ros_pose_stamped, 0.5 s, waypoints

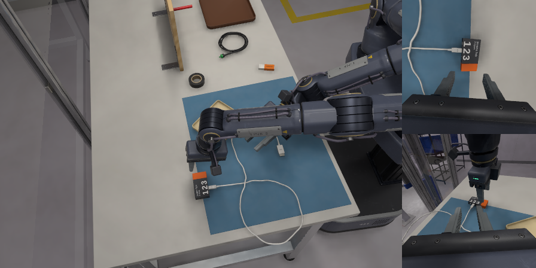R 572 151 945, 82 46 -35, 49 -87 0, 30. L 731 173 881, 19 0 -98, 98 1 19, 57. Camera 721 622 1786, 0 -53 -85, -99 11 -7
right_pose: {position: {x: 0.5719, y: 0.1509, z: 0.9447}, orientation: {x: -0.793, y: -0.208, z: -0.553, w: 0.145}}
right_gripper: {position: 0.0301}
left_pose: {position: {x: 0.7306, y: 0.1729, z: 0.8813}, orientation: {x: 0.701, y: 0.707, z: 0.066, w: 0.066}}
left_gripper: {position: 0.0572}

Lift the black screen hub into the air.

right_pose: {position: {x: 0.5718, y: 0.1526, z: 0.9442}, orientation: {x: -0.789, y: -0.208, z: -0.559, w: 0.148}}
left_pose: {position: {x: 0.7440, y: 0.1708, z: 0.8200}, orientation: {x: 0.704, y: 0.705, z: 0.057, w: 0.058}}
